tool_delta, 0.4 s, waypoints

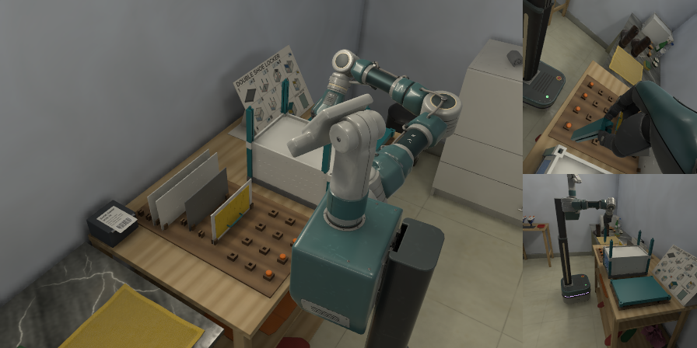R 205 868 1219, 0 100 0, -57 0 -82, 7, tips 15 30 124, 17 60 126, 7 45 63, -10 43 56, -22 42 51. Base. Camera 2010, 0 64 77, 100 0 0

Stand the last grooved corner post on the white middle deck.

R514466509501501500493t501515495i501486495m500499501r500499500l500500500 B500500500
